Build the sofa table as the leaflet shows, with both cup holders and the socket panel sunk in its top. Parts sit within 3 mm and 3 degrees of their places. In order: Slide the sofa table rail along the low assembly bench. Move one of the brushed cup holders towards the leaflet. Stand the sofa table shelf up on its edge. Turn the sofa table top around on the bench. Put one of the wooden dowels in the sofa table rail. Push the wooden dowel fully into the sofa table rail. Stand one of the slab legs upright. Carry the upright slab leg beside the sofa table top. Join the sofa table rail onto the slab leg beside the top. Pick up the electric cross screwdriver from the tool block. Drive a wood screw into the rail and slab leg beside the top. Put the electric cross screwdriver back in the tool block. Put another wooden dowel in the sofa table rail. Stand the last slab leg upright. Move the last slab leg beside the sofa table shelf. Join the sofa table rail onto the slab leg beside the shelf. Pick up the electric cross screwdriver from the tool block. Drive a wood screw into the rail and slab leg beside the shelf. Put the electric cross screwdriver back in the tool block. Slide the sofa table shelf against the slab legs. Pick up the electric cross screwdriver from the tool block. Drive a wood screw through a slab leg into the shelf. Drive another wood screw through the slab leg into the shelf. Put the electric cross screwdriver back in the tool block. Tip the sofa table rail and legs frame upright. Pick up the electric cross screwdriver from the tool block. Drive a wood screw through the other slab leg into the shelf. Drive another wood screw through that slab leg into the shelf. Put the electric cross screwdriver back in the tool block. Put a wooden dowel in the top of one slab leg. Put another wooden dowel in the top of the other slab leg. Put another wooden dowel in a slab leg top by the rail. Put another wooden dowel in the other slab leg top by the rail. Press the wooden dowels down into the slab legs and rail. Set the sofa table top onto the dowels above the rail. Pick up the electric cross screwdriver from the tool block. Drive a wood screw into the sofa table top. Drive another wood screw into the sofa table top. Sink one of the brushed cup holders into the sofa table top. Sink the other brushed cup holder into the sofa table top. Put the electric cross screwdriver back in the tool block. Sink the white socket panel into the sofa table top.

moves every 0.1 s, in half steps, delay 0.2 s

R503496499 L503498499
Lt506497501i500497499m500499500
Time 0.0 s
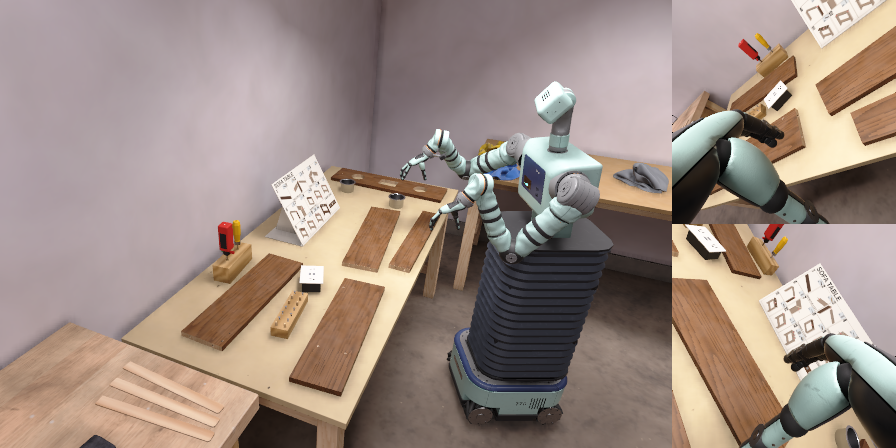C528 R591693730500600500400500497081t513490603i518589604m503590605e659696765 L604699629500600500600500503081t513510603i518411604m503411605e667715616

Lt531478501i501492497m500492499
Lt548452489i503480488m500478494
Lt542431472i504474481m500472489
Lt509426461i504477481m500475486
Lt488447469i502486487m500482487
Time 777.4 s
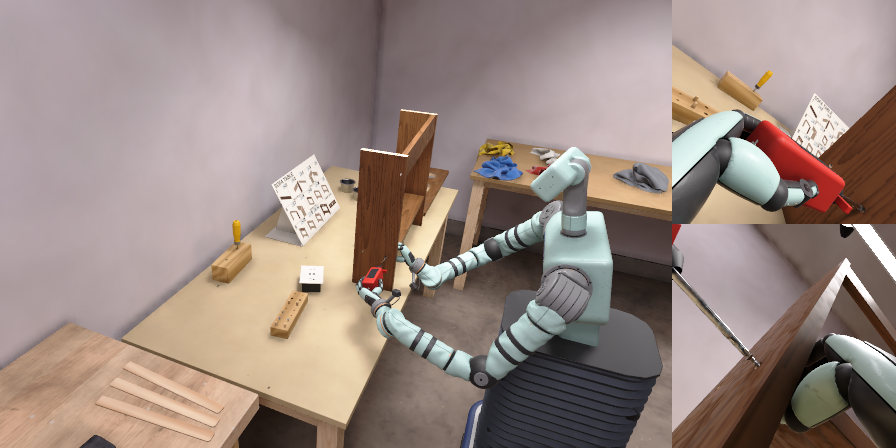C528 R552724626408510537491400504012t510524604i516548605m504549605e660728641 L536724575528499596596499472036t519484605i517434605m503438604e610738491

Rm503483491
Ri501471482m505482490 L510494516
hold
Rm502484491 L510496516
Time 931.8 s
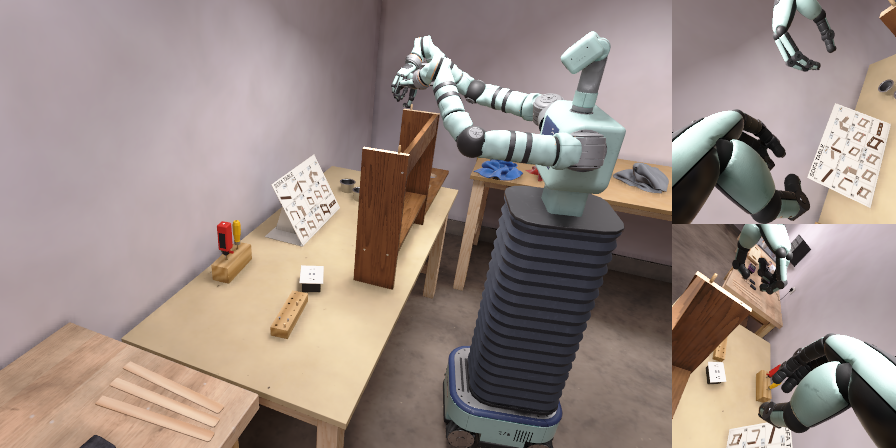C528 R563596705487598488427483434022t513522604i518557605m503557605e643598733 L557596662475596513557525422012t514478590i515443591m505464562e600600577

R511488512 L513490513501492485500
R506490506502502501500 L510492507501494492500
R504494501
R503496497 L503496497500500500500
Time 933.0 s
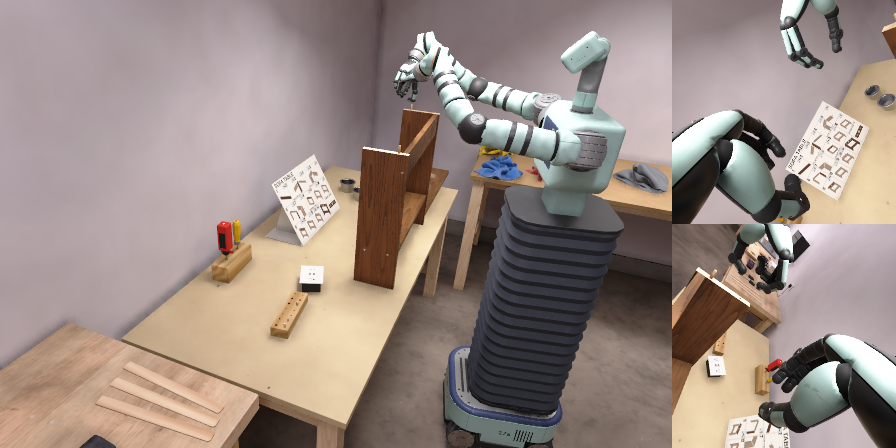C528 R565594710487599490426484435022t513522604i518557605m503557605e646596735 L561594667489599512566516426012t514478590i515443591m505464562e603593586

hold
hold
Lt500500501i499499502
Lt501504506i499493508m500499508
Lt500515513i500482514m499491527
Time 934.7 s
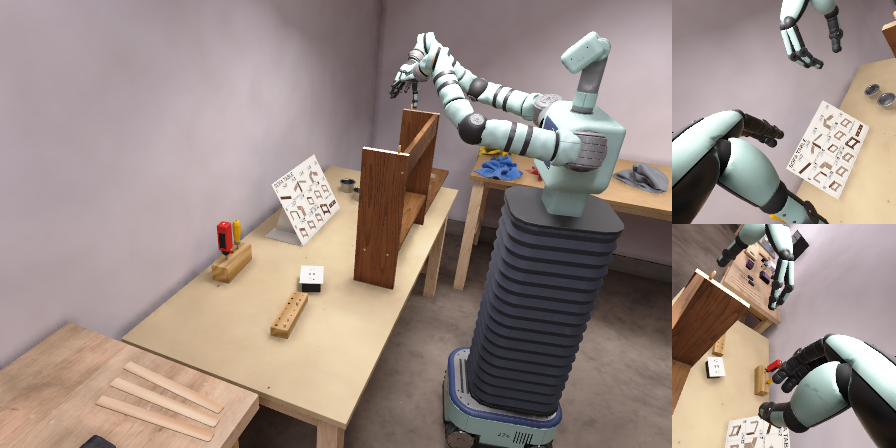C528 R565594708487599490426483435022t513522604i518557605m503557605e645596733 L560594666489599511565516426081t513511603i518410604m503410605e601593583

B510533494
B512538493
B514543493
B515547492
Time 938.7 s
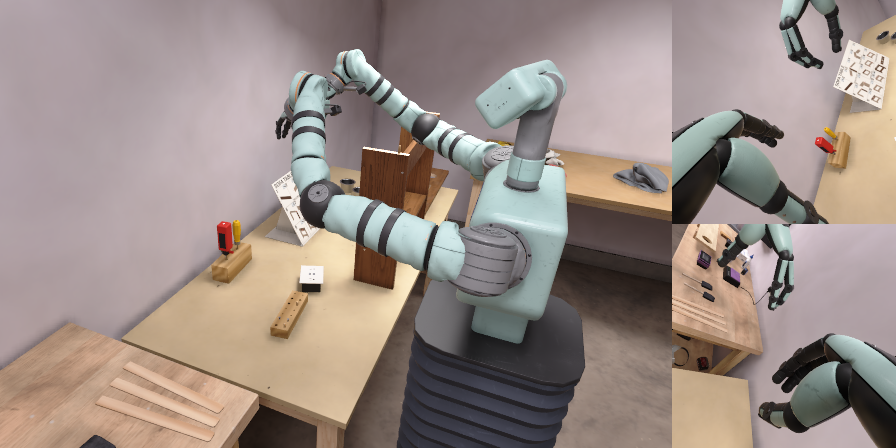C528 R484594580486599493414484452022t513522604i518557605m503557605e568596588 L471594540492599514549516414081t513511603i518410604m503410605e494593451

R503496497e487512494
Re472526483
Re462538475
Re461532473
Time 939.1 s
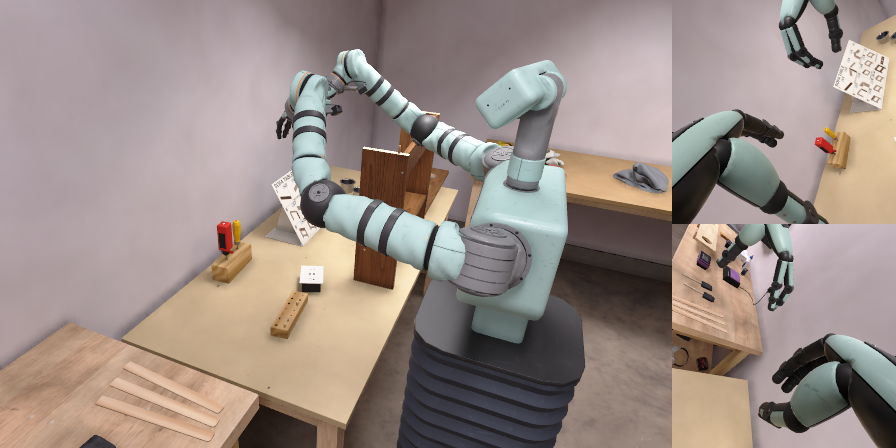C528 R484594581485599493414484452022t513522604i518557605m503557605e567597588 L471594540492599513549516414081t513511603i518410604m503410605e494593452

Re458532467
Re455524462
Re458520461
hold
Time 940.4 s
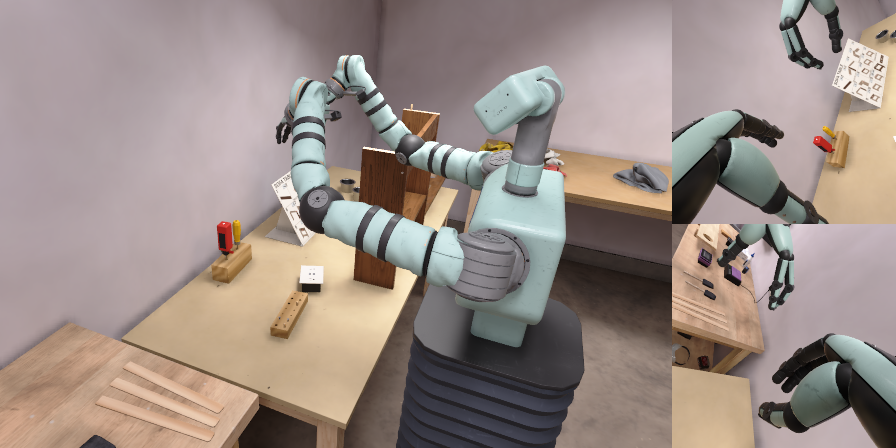C528 R484598581486599493414484452022t513522604i518557605m503557605e557610581 L471599540492599514549516414081t513511603i518410604m503410605e494597451

R501540496e506536513 L499540496e494542500
R503540497e505538512 L502542494e494544500
R501534496e503534509 L502536494e495540503
R501530496500500500500e502530507 L501530496e494536504
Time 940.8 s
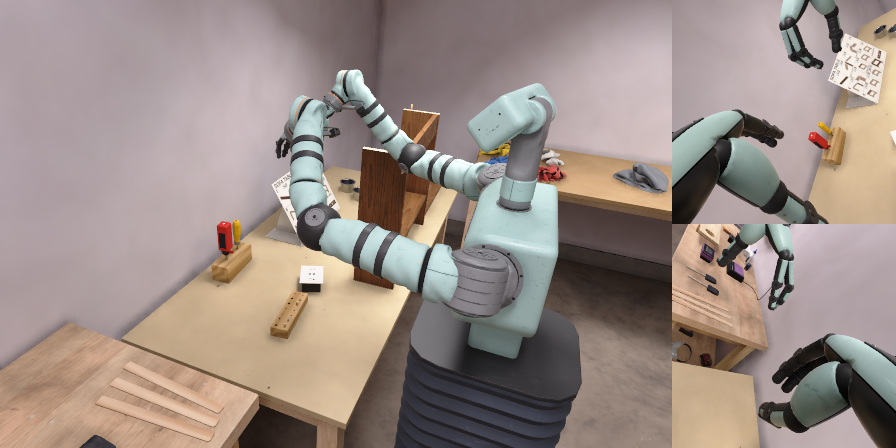C528 R484609581486599493414484452022t513522604i518557605m503557605e560619584 L470609540492599514549516414081t513511603i518410604m503410605e492607451

R503530497e500532506 L503530497e494534504
R503532497e499532508 L503532497e495536503
R501532496e501532509 L501532496e493536502
R501532496e499532508 L501532496501500498500e492536504
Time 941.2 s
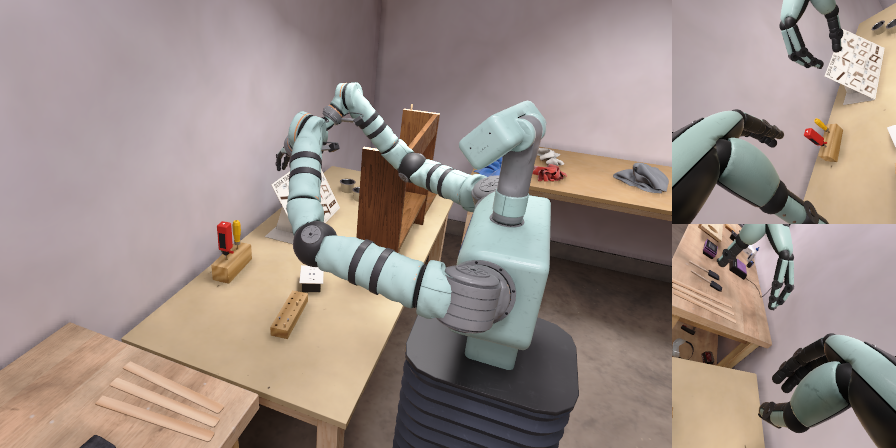C528 R483617581486599493414484452022t513522604i518557605m503557605e561626587 L470618540492599514549516414081t513511603i518410604m503410605e491616451

R501530496e498530508 L501530496e492534504
R501528496e498530508 L501528496500500500500e492532504
R501530496e499532508 L501532496e491534503
R501534496e499534510 L501536496e489538501
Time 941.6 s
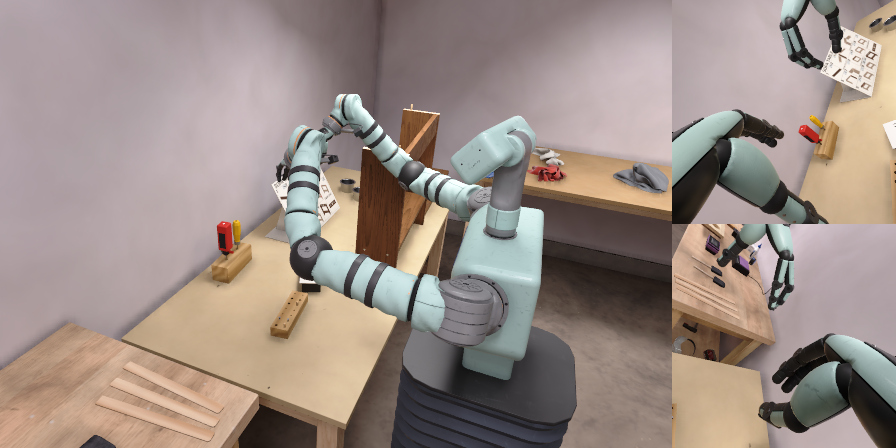C528 R483625581486599493414484452022t513522604i518557605m503557605e562634589 L470626540493599514549515414081t513511603i518410604m503410605e489624451

R501536496e501536511 L501536496e489540503
R503534499e499534510 L501534496e489540503
R503532497e499532510 L501530496e489536503
R501534496e499534510 L501534496e487536502
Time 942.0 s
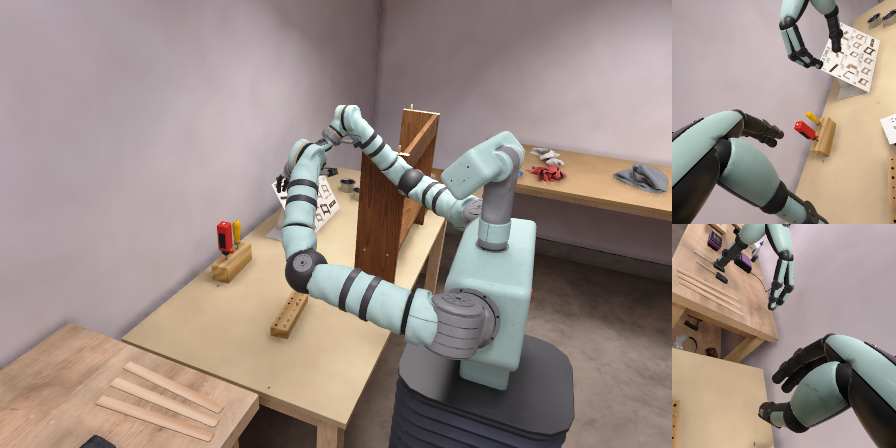C528 R483634581486599493414484452022t513522604i518557605m503557605e563642591 L470634540493599513549515414081t513511603i518410604m503410605e486632451

R503534497e499534510 L503534497e487538502
R503530497e499532510 L503530497e487536502
R503530497e501530511 L504530495e485534499
R504530495e500528513 L504530495e485532499
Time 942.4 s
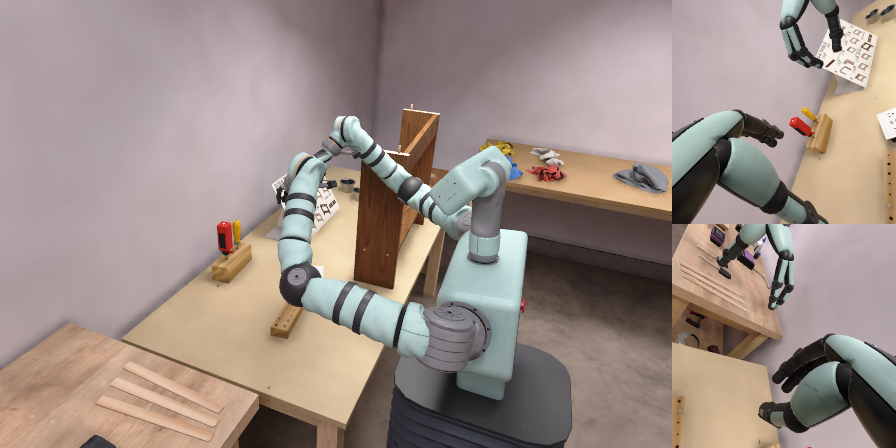C528 R483642581486599493414484452022t513522604i518557605m503557605e564649594 L470642540493599513549515414081t513511603i518410604m503410605e484641451

R504520495e498524512 L503522497e487526502
R504510495e499512508 L504512495e489514501
R503498497e501500503 L504498495e496500499
Re498494499
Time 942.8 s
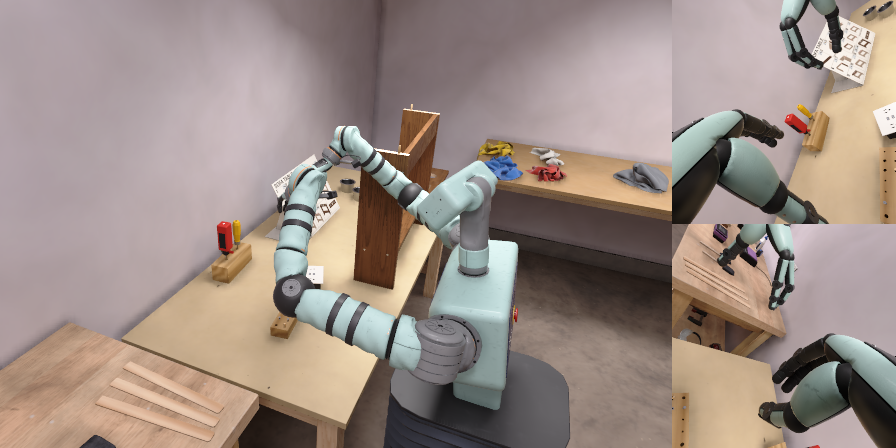C528 R484649581486599493414484452022t513522604i518557605m503557605e565655597 L470649540493599513549515414081t513511603i518410604m503410605e480647450

hold
hold
hold
R497512497t500502500i500498500m500498500 L498512499t500498501i500503501m500503500
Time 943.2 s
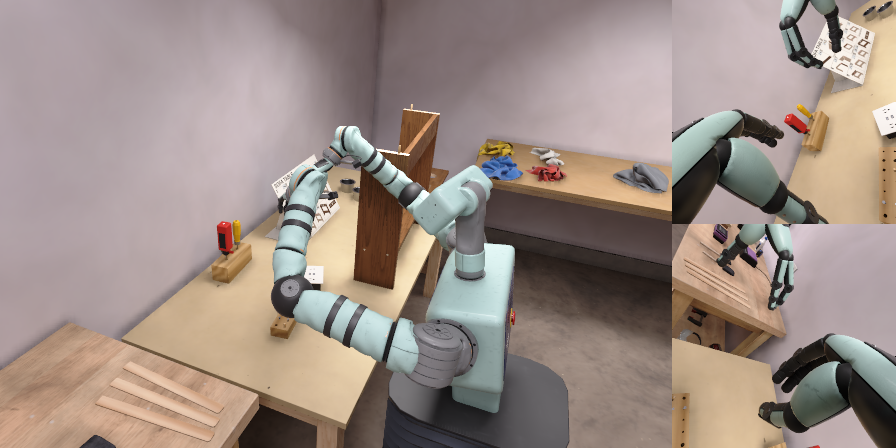C528 R484648580486599493414484452022t513522604i518557605m503557605e565655598 L471649540492599514549516414081t513511603i518410604m503410605e480647450

R497524497t500507499i500496499m500499500 L498524499t500492501i500508501m500508500
R497538497t500501500i500498500m500499500 L497538501t500488501i500512501m500512500
R496552494t500506499i500496499m500498500 L499552504t500488501i500513500m500512500
R491572495t500498500i500501500m500499500 L496572505i500511500m500512500
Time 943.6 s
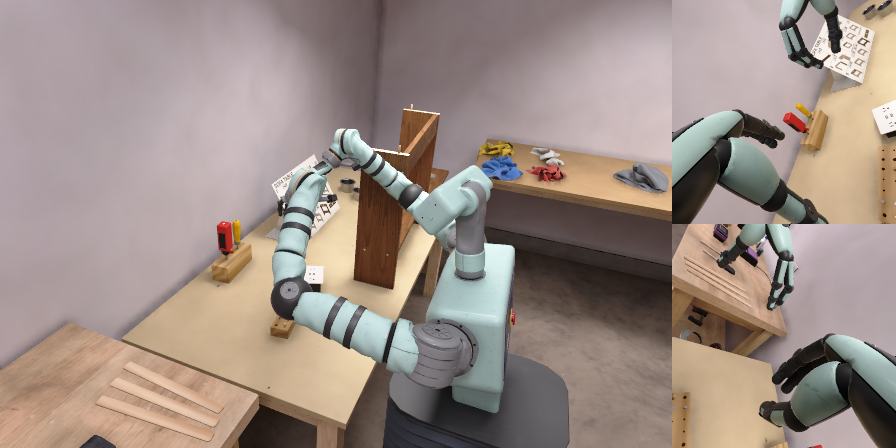C528 R483652581486599493414484452018t513524604i518555605m503556605e566657598 L470652540493599513549515414081t513509604i518414605m503414605e479649450

R489586494 L496588507t500495499i500512500m500512500
R489594496i500502501 L493594508t500497498i500512500m500512500
R489596496 L493596508501500503500t500493499i500512500m500512500
R489596494 L495596509t500490500i500511500m500512500
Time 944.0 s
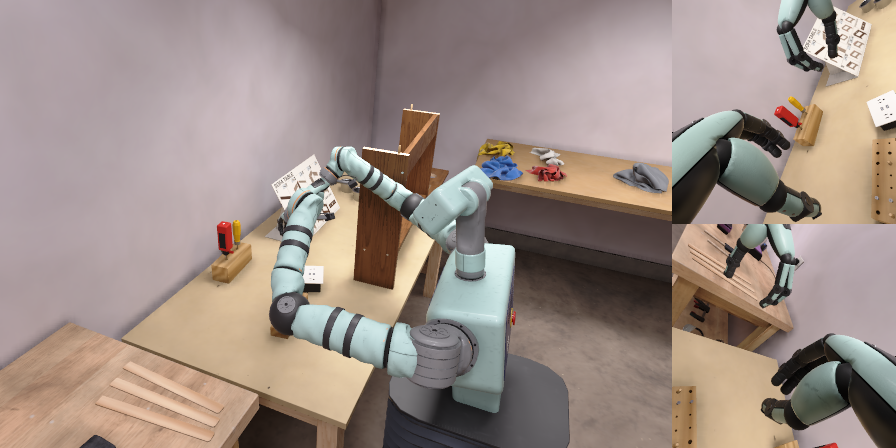C528 R482667580486599493414484452016t513526604i518554605m503554605e568667599 L469668542493599513549515414053t513496605i518430605m504429605e478659449

R489596494e499566483 L495596509t500489500i500505500m500505500
R489596494 L495596509t500489500i500504500m500505500
R489596494 L493598508i500501500m500501500
R489596496 L493598508t501490498i500510498m500506499
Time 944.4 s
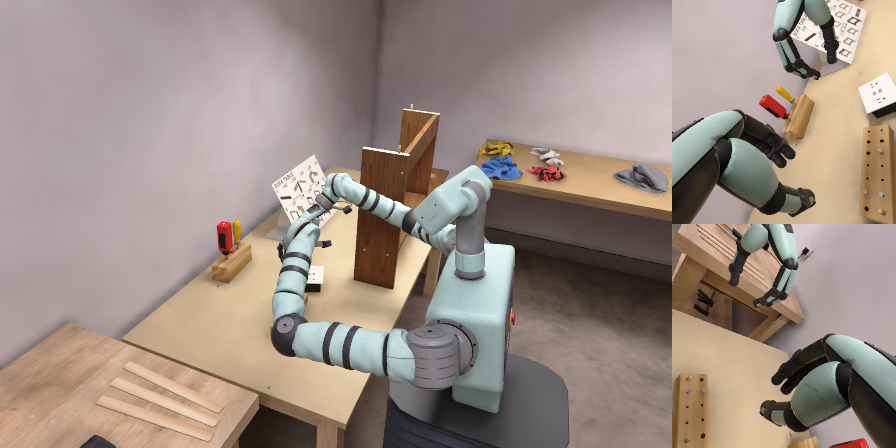C528 R479690580486599493414484452018t513524604i518555606m503554605e570680597 L468690545492599514549516414031t513486605i517443605m504443605e479673448

R489596496500500500500 L493596508t500499500i500501500m500501500
R489596494 L495596509t500496499i500502499m500502499
R491594495 L496596507t501482495i500509497m500505498
R493592496 L496594505t500499500i500498500m500499500
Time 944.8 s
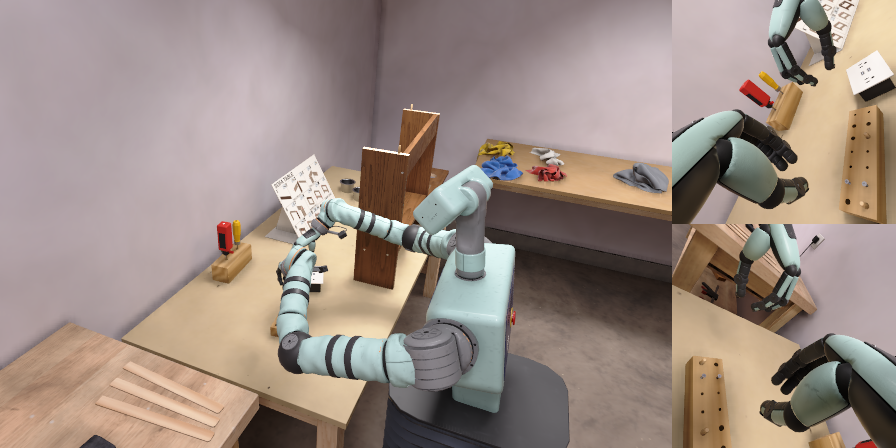C528 R476709579486599492414484452018t513524604i518555606m503554605e571693592 L466709547492599514549516414017t513477604i518449605m504446605e483685448

R495588496 L497588503
R497576497 L498576499500500500500i500493502
R499560497 L501560498
R501540498 L501540498
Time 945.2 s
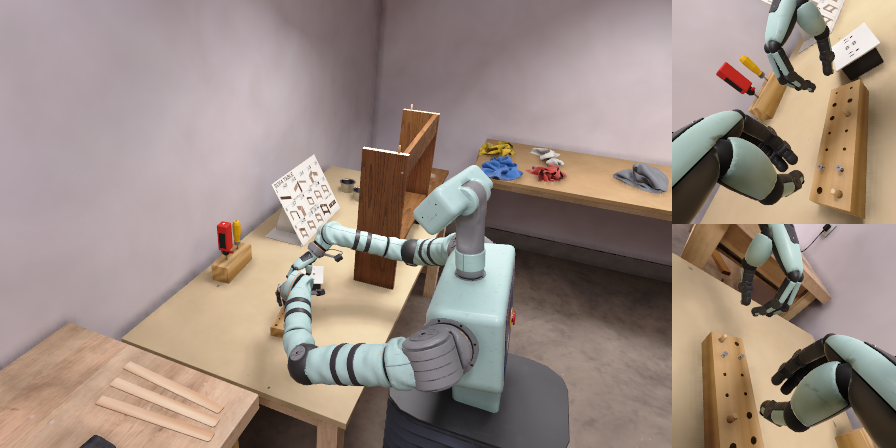C528 R474734579486599492414484452018t513524604i518555606m503554605e570703587 L465734549492599514549516414012t513472603i518449604m504447605e488695449

R501524496501500498500 L503524499
R501510496 L501510496
hold
hold
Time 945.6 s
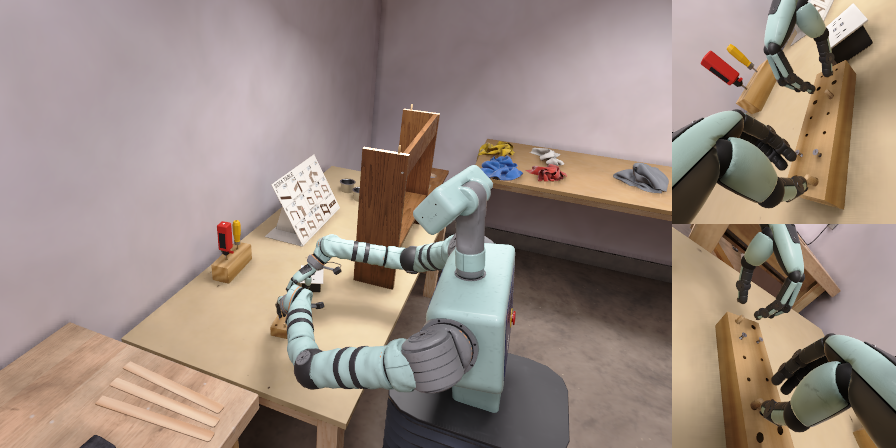C528 R473744579487599492414484452018t513524604i518555606m503554605e570707583 L465744550492599513549516414018t513476604i518446605m504445605e491699450

hold
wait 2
R500496500 L500496500
hold
hold
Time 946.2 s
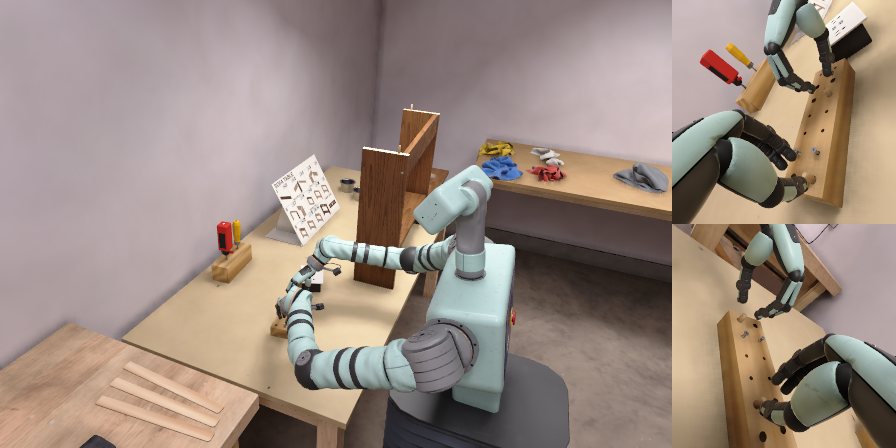C528 R473745579487599492414485452018t513524604i518555606m503554605e570707583 L464745549492599513549516414018t513476604i518446605m504445605e491699450

hold
R501498496 L506498496
R503502497 L506502496
R505506497 L506506496500502500500
R503508497 L508508496
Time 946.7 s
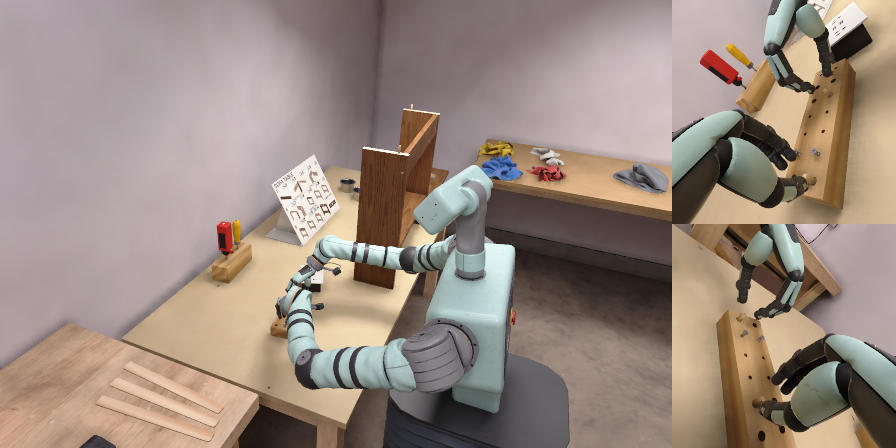C528 R473745579487599492414485452018t513524604i518555606m503554605e570707583 L465745550492599514549516414018t513476604i518446605m504445605e492699450

R501510496 L505510497
R501510496501500503500 L503512497
R503510497 L503510497
R503508497 L501510496
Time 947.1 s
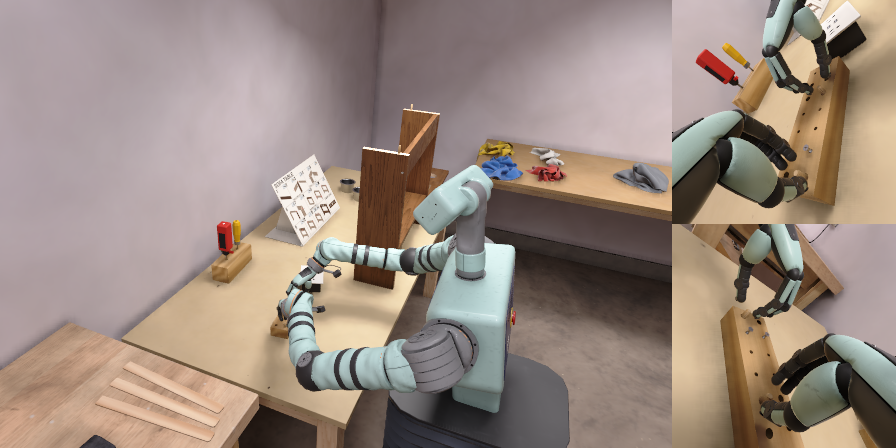C528 R474747579487599492414485452018t513524604i518555606m503554605e570708582 L465747549492599513548516414018t513476604i518446605m504445605e492700450

R501506498 L501506498
R501502498 L501502498
hold
Lt500500501
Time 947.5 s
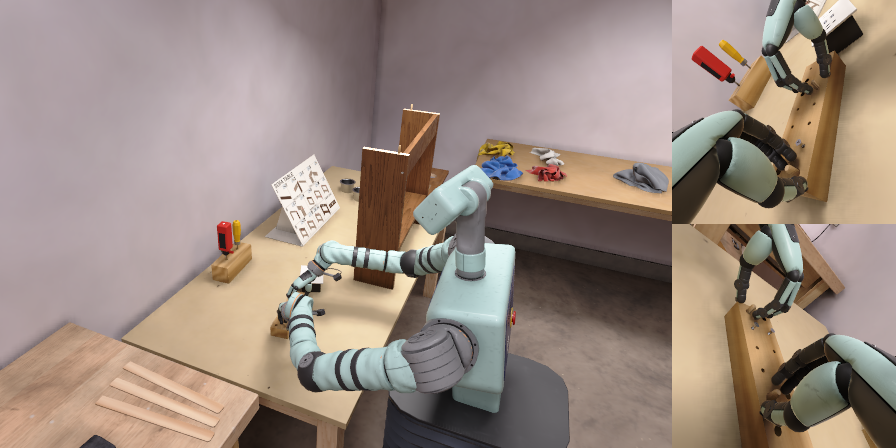C528 R474750579486599492414484451018t513524604i518555606m503554605e570709581 L466750549492599513548516414018t513476604i518446605m504445605e493701451

hold
R501498498
hold
Rt500504501i500494500m500496501 Lt500495500i500505500m500504500
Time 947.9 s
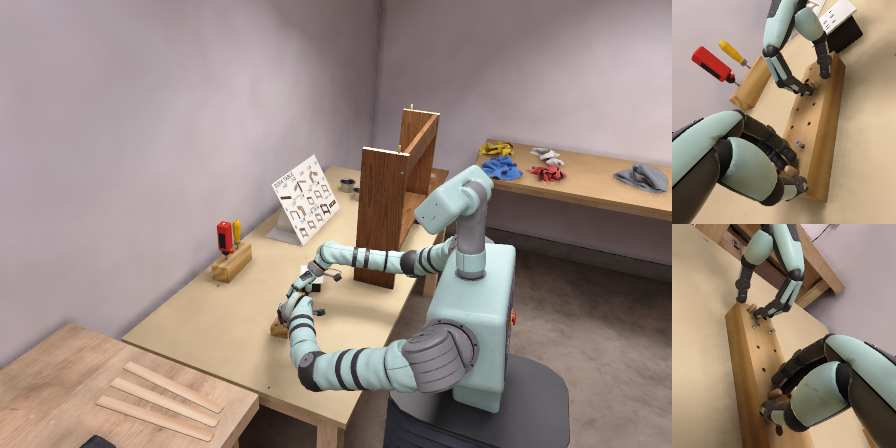C528 R474750579486599493414484451018t513524604i518555606m503554605e570709581 L466750549492599513548516414017t513475605i518446605m504445605e493701451

hold
Rt500504500i500494500m500495500 Lt500494500i500506500m500505500
Rt500506500i500494500m500494500 L501500498t500494500i500506500m500505500
Rt500506500i500494500m500494500 Lt500494500i500506500m500505501
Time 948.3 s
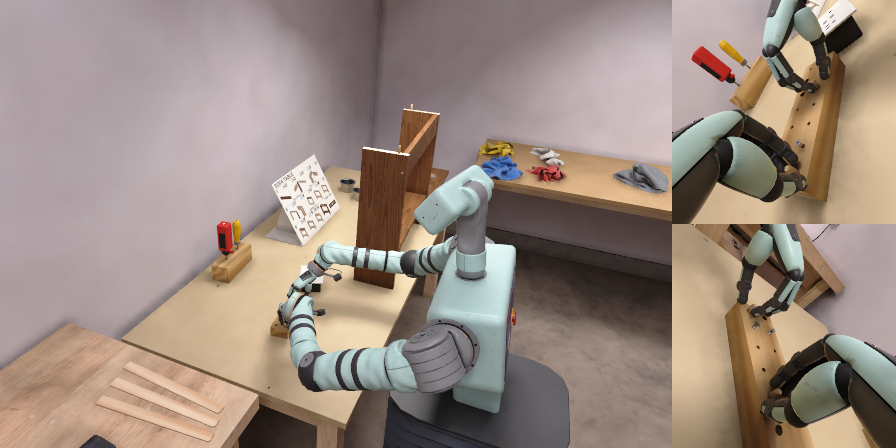C528 R474750579486599493414484451012t513526605i518550606m503551606e570709581 L466750549492599513548516414011t513472605i518450605m504449605e493701451

Rt500506500i500494500m500494500 Lt500493499i500506499m500505500
Rt499507499m500495499 Lt500496498i500502499m500501499
Rt500503499i500496499m500498499 Lt500494497i500503498m500501498
Rt500507497i500495498m501498498 Lt500491496i499505498m500502498
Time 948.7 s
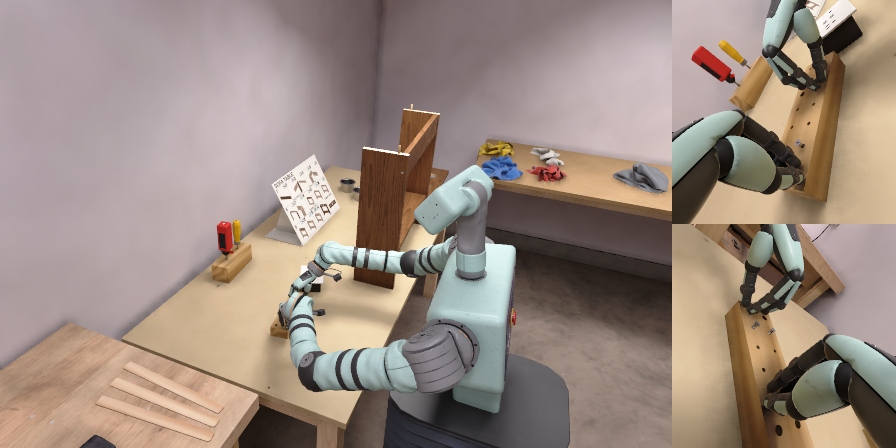C528 R474750579486599493414484451001t513531605i518544606m503545606e570709581 L466750549492599513548516414000t513467605i518456605m503453606e493701451

Rt501511496i499494498m501496498 Lt500493498i499504499
Lt500496499i500501500
Rt500507498i499497499m500494498 Lt500497499
Ri500498499m500494497 Lt500496499m501504498
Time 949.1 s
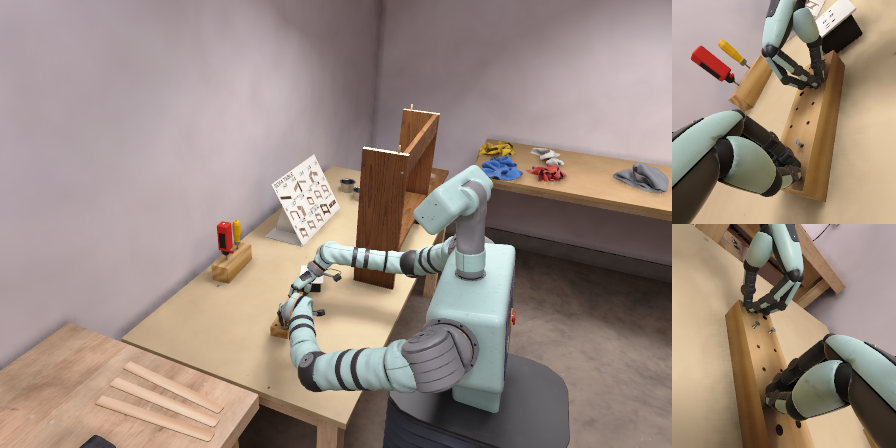C528 R474750579486599493414484451000t514534604i518540605m504546606e570709581 L466751549492599513548516414000t513465604i517458605m503452605e493701451

Rt500507498 Lt500497499i500502499m501503499
Rt501508497
R503494499t501510497i499496499
R503492499 L501492496
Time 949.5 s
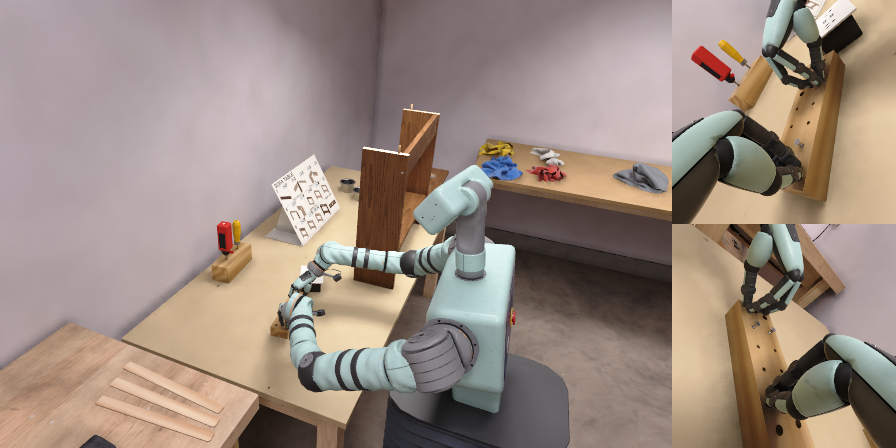C528 R474750579486599493414484451000t513533604i518539604m503545606e570709581 L466751549492599514548516414000t513465604i518457605m504452605e493701451

R501486498t501509497m501495498 L501486496
R501480496i500497499 L503480499
R503470497 L503470497
R506460496 L506460496
